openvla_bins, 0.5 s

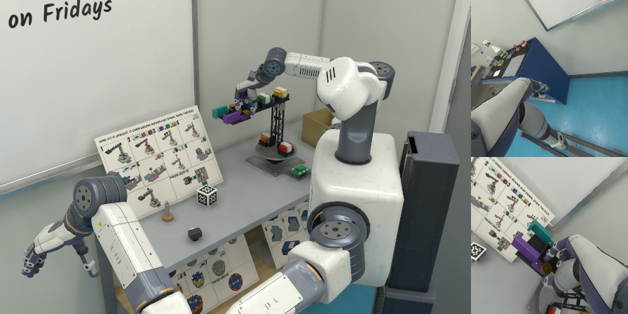R 37 -161 1832, -1 88 48, -78 -31 55, 15, tips 7 26 125, 23 67 126, 7 45 69, -10 41 62, -21 41 56. L -340 222 1052, -1 87 48, 98 10 -16, 96, tips 15 12 123, 21 -106 124, 4 -106 125, -13 -107 122, -28 -104 102. Base. Camera 1039, 1 -87 -48

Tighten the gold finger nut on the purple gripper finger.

128 128 128 128 128 128 0 135 141 127 123 115 125 128 128 128 128 128 128 128 128 128 128 128 128 128 128 128 255 128 128 128 128 128 128 128 128 128 128 128 128 128 128 128 128 128 128
